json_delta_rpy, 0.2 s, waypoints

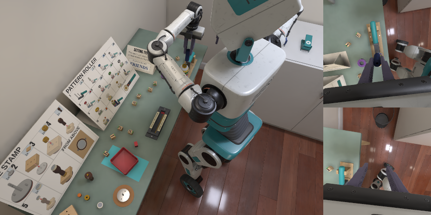R 325 -360 968, 0 0 -100, -92 -39 0, 62. L 402 -117 1004, 0 0 -100, -93 -37 0, 23. Base. Camera -157 666 1859, 39 -39 -83, -71 -70 0

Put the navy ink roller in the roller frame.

{"left": {"position": {"x": 0.1, "y": 0.2, "z": -3.9}, "rotation": {"roll": 0.0, "pitch": 0.0, "yaw": 0.1}, "grip": 0.00}}
